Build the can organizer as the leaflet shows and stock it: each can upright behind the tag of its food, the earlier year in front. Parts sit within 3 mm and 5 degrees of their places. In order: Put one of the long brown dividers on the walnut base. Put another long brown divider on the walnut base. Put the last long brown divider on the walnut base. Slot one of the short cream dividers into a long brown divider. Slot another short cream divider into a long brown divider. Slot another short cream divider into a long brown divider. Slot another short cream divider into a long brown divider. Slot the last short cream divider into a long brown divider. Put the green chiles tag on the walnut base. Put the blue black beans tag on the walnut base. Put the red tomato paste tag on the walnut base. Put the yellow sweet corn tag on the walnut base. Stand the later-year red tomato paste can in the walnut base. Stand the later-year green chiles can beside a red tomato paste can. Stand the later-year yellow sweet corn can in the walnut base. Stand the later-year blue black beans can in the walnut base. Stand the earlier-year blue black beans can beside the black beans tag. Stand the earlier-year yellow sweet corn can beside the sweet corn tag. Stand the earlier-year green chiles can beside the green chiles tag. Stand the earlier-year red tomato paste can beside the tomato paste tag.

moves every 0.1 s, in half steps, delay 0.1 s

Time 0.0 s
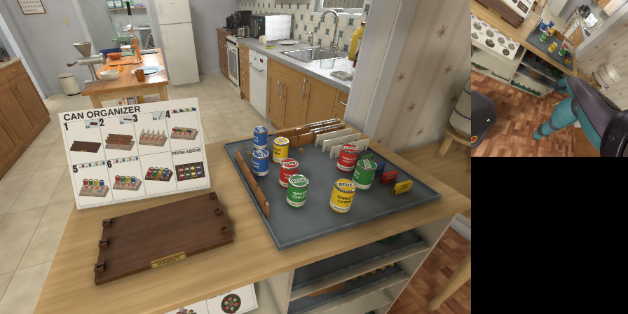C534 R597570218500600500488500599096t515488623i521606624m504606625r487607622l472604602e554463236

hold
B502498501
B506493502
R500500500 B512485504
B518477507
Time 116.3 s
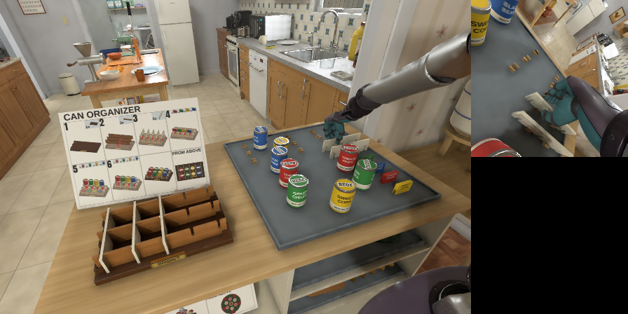C534 R590622442515599507457500590021t515529625i521565626m504565626r487565621l472567609e602521342

R499504498
Rt500506500i500493500m500494500r500495500l500495500
hold
Rt500506500i500493500m500494500r500495500l500494500
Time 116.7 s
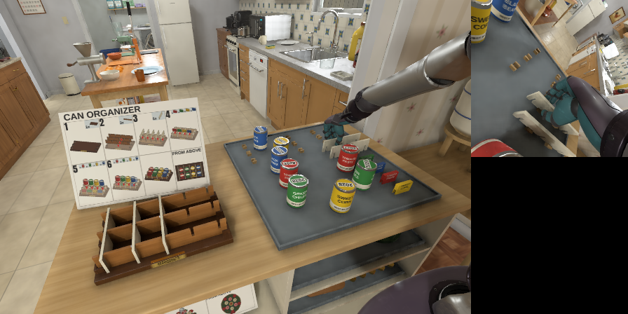C534 R590623442515599508457500590016t515532625i521562626m504562626r487563621l472565609e602521342

Rt500505500i500492500m500494500r500495500l500494500
Rt500505500i500493500m500494500r500495500l500494500
Rt500505500i500493499m500494500r500495500l501494500
Rt500503499m500499499r500492500l501492500
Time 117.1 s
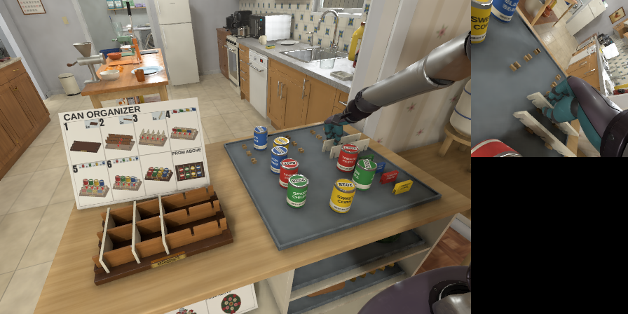C534 R590623442515599508457500590004t515536625i522555627m504555626r487557621l472557609e602521342

Rt501507497i499492497m500500498r500491500l500493500
Rt501512496i499491497m500499499
Rt501514495i499491496m500498499r500497500
R501496497i499491497r501498499
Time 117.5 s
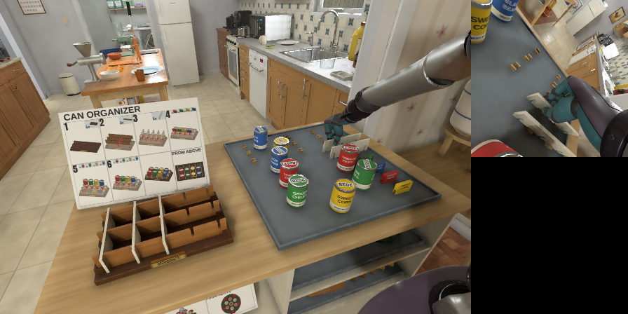C534 R590623442515599508457500590002t515536625i522554627m504553625r487549622l472550610e602521342

R501484497r501497499
R501468497
R499448498
R499432498
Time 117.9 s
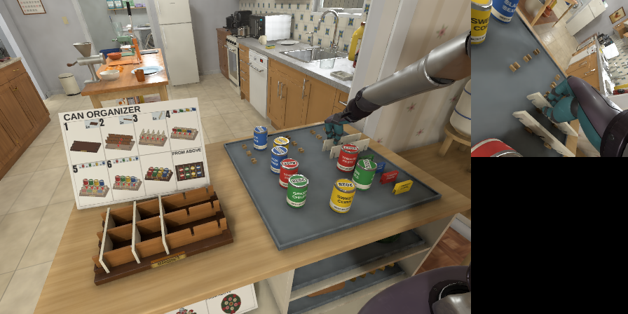C534 R590621442515599508457500590002t515537625i522554627m504553624r487549623l472550609e602519341

R499426498
R499430498
R501450497
hold
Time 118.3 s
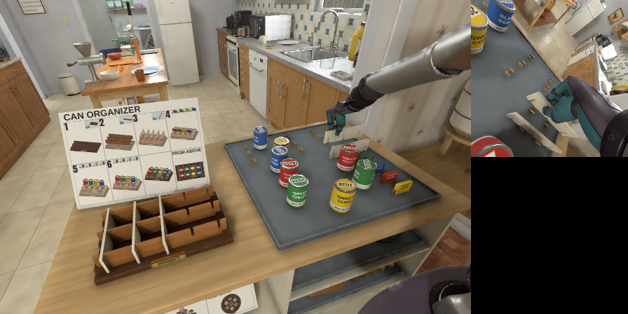C534 R590610442515599508457500590002t515537624i522554627m504553624r487549623l472550609e601516337

hold
hold
hold
R488476489
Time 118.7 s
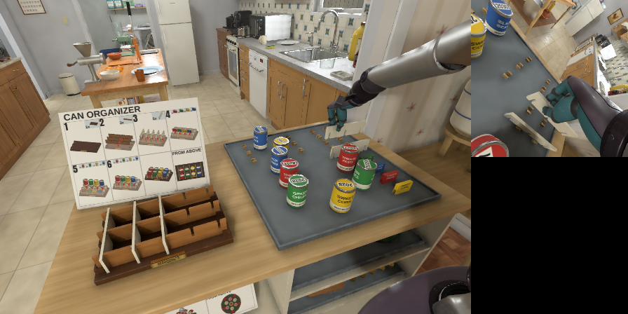C534 R590608442515599508457500590002t515537624i522554627m504553624r487549623l472550609e600515336

R474456479t500512496r501496498
R451436460500498500500
R428432442500492500500
R404442423500480500500
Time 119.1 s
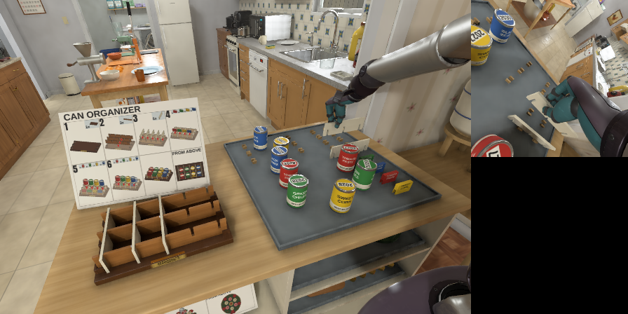C534 R584601438515599508456500590002t515537625i522554627m504553624r487549622l472550609e597511331

R385456408500464500500e479458431
R375472399500452500500e492466437
R369484394500444500500
R367492393500442500500
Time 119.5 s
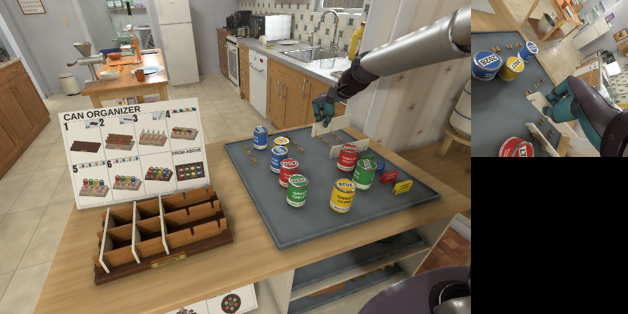C534 R566595424513598511438500578002t515537625i522554627m504553624r487549622l472550609e595505320

R367496395502442499500
R369498394502442499500
R369500392500440500500
R369498392500440500500
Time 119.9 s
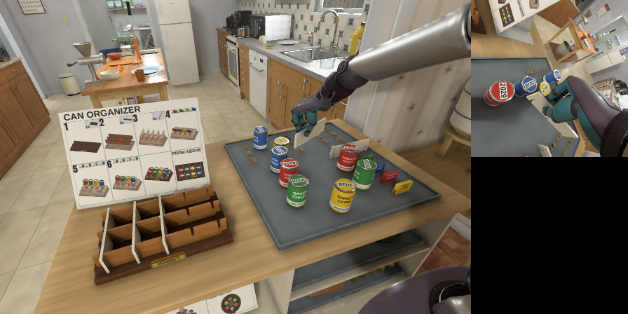C534 R545595408510598516417500556002t515537625i522554627m504553624r487549622l472550609e595503315

R369498394501440502500
R369498394501440502500
R369498394501440502500
R369500392500440500500
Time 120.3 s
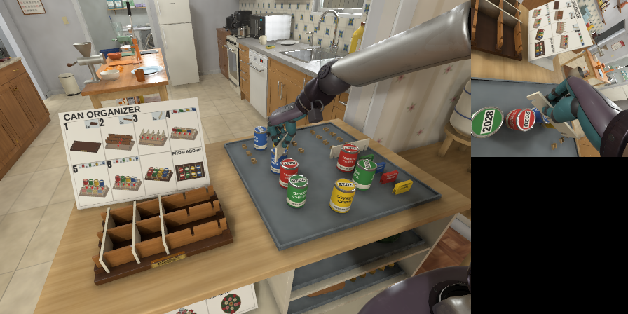C534 R525595392504598518404499527002t515537625i522554627m504553624r487549622l472550609e595502314

R369498392500440500500
R369498394500442500500
R369498394501442502500
R369498394501442502500
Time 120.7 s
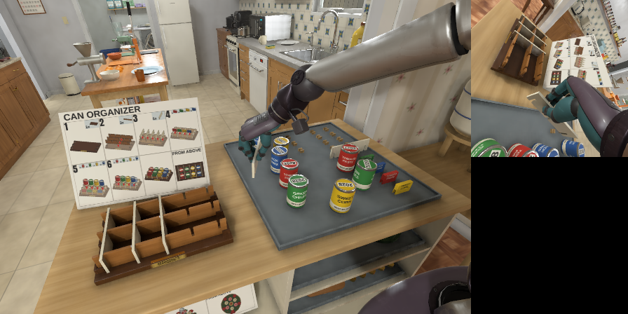C534 R504595376499598519400500496002t515537625i522554627m504553624r487549622l472550609e591504319

R369498394501440502500
R370500396501442502500
R373504399500444500500
R383514404500456500500t499512496r501495497
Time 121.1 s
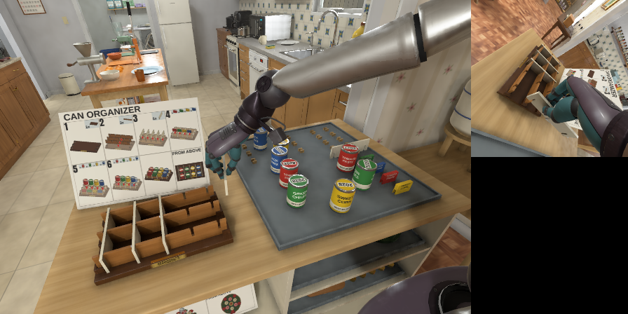C534 R484595360493598518406500466002t515537625i522554627m504553624r487549622l472550609e584508326

R395524415500468500500
R415536429
R435546446501490502500r501497498
R458548463
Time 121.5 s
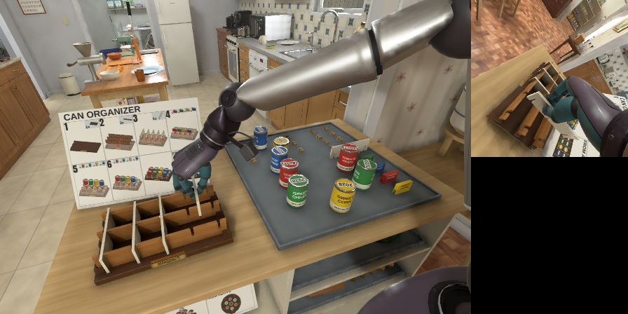C534 R469600349491598517412500453002t515537625i522554627m504553624r488548621l472550609e573513331

R475544477
R489532487r500498499
hold
hold
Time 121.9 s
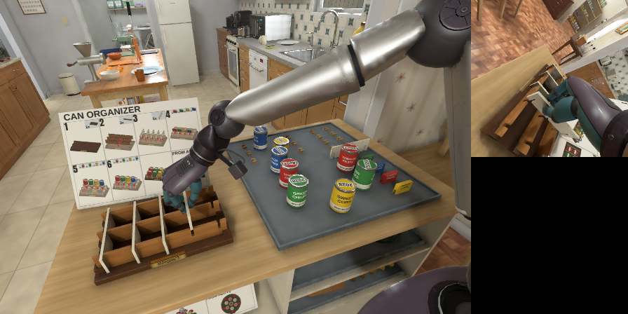C534 R465606346490598517412500452002t515537625i522554627m504553624r487549622l472550609e569515333

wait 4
R504496501
hold
hold
hold
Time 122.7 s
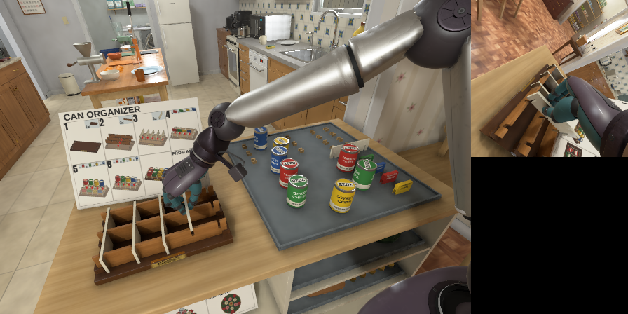C534 R465606346490598517412499452002t515537625i522554627m504553624r487549622l472550609e569515333

R504498499
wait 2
R502500499497500499500
R502502499
R502504499495500497500
R502506499495500497500
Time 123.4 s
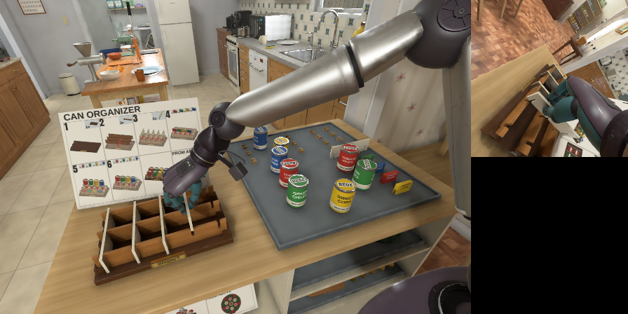C534 R465607346491598516412499452002t515537625i522554627m504553624r487549622l472550609e569516334

R502510499
R502516499
R502522499
R504526499m500500501r501496498
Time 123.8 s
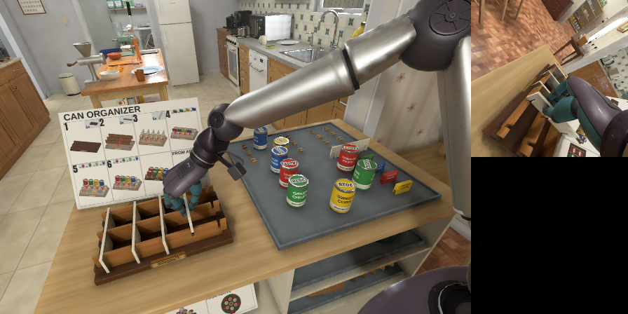C534 R465608346492599514412499452002t515537625i522554627m504553624r487549622l472550609e568517335

R504526499
R504522499
R502514499
Rt499511496m500499498r501497498
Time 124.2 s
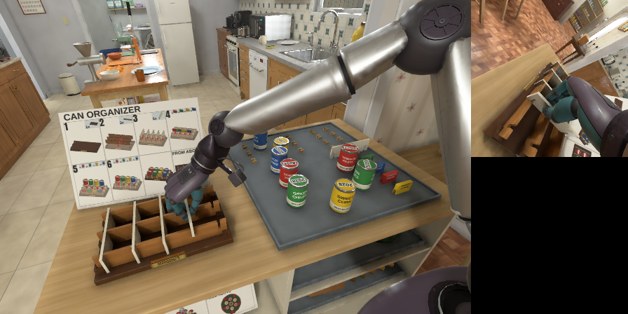C534 R465612346492599514412499452002t515537625i522554627m504553625r487549622l472550609e568518337

hold
hold
hold
R502500499499500498500
R502502499499500496500
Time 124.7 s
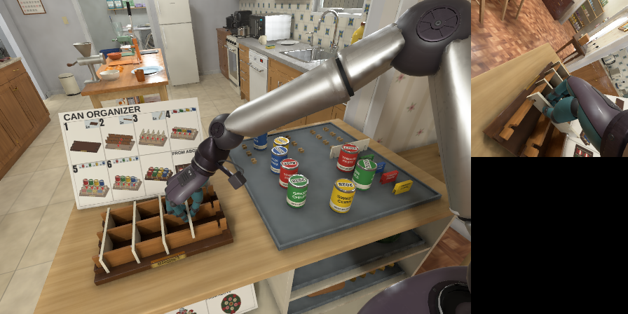C534 R465613346492599514412499452002t515537624i522554627m504553624r488549621l472550609e567519337

R502504499m500500501r500498499
R501504497499500496500
R503506497499500496500
R503506495
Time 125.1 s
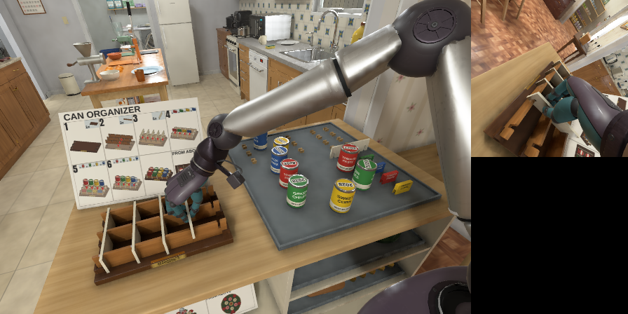C534 R465614346494599513412501452002t515537624i522554627m504553625r487549621l472550609e566519337

R501506496
R499504498
R501504502
R502502506
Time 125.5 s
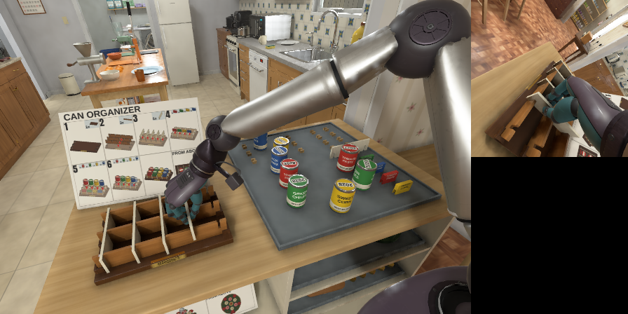C534 R465615346495599513412502452002t515537624i522554627m504553625r487549621l472550609e565520337

R505502503
R506502500
R506506498
R504510499
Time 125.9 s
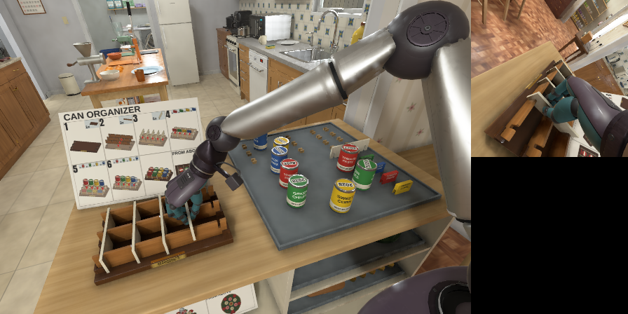C534 R465616346495599513412502452002t515537624i522554627m504553625r487549621l472550609e565520338

R504516499t500512496m500499499
R504520499
R504522499
R502522499
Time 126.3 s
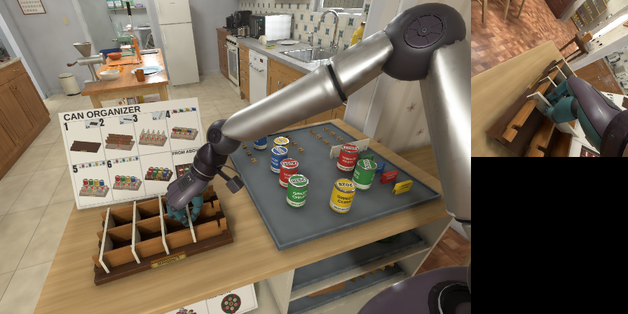C534 R465618346495599513412501452002t515537624i522554627m504553624r487549621l472550609e565521339

R502516499
hold
hold
hold
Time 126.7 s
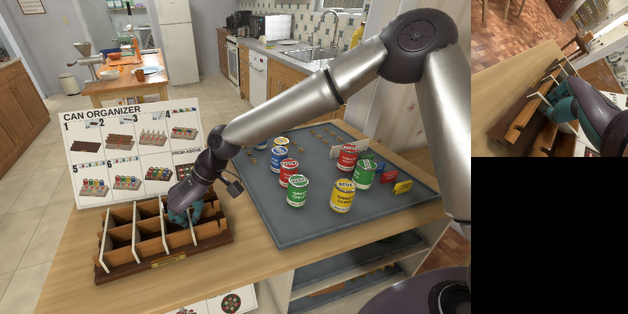C534 R465621346495599513412501452002t515537624i522554627m504553624r487549621l472549609e564522339

Rt500506498i499495498r500499499
Rt500501500i500501500m500500501r500500501
Rt500498500i500502500m500502500r500502500l500502500
Rt500496500i500504500m500505500r500504500l500504500
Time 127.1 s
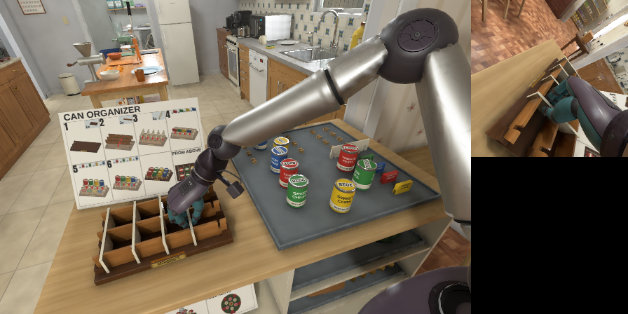C534 R465621346495599513412502452004t515536625i522556627m504554625r487550622l472550609e564522339

Rt500492500i500512500m500509500r500511500l500514500
Ri500512500r501508499l500517500
Rt500498500i500505499r500508500
Ri499499499m500502501r500506500l501510499
